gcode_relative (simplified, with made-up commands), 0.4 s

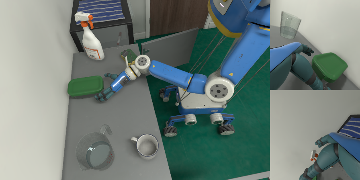R 506 -171 1221, 41 91 -3, 87 -40 -30, 96, tips 15 -12 123, 21 106 124, 4 106 125. L 667 245 854, 89 -20 -41, -22 -98 0, 96, tips 15 18 120, 21 -112 121, 4 -112 122. Base. Camera 474 680 1452, 5 -56 -83, -100 1 -6

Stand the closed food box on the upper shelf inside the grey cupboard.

T2 G91 G1 X14.2 Y-4.7 Z0.1 A-1.8 B-0.4 C10.7 S96.0
